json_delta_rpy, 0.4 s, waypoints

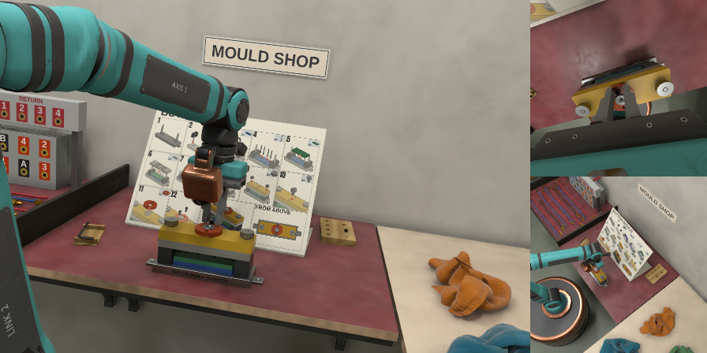R 470 13 115, 0 0 -100, 26 -97 0, 18. Base. Camera -311 -484 444, 87 43 -24, 47 -88 11

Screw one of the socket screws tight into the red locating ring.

{"arm": {"position": {"x": -0.3, "y": 0.7, "z": -0.2}, "rotation": {"roll": 0.0, "pitch": 0.1, "yaw": 29.1}}, "base": {"forward": 0.1, "left": 0.0, "turn_left": 0.0}}
